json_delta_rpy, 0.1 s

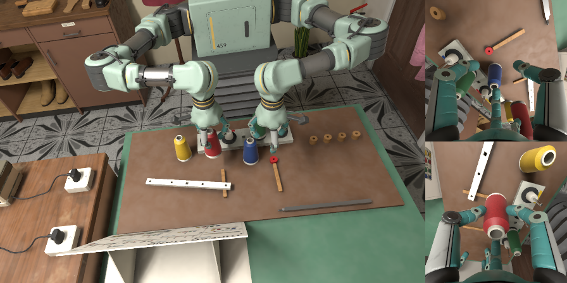R 468 -115 179, 0 0 -100, -96 29 0, 40, tips 0 -28 146, 24 14 147, -25 14 146. L 484 68 162, -1 0 -100, 100 -1 -1, 69, tips 0 43 147, 37 -21 147, -37 -21 147. Base. Camera 1073 -63 878, -64 -5 -76, 6 99 -12

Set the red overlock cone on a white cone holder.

{"right": {"position": {"x": -19.8, "y": 11.6, "z": 6.3}, "rotation": {"roll": 0.3, "pitch": 0.3, "yaw": 3.4}, "grip": 0.18}, "left": {"position": {"x": 2.3, "y": 0.5, "z": 0.4}}}
